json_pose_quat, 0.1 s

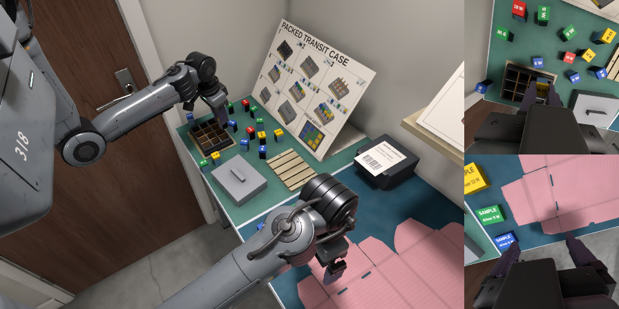R 414 -168 134, 0 0 -100, 0 -100 0, 94. L 398 363 102, 14 3 -99, 23 -97 0, 23. Base. Camera 239 -351 739, 15 64 -75, 92 -37 -13
{"right": {"position": [0.414, -0.168, 0.134], "rotation": [0.000, 1.000, 0.000, -0.001], "gripper": 0.094}, "left": {"position": [0.398, 0.363, 0.102], "rotation": [0.007, -0.991, -0.114, -0.072], "gripper": 0.023}, "base": [0.000, 0.000, 0.000]}

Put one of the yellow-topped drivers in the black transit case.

{"right": {"rotation": [0.000, 1.000, 0.000, 0.000]}, "left": {"position": [0.387, 0.346, 0.092], "rotation": [0.004, -0.995, -0.062, -0.072], "gripper": 0.017}}
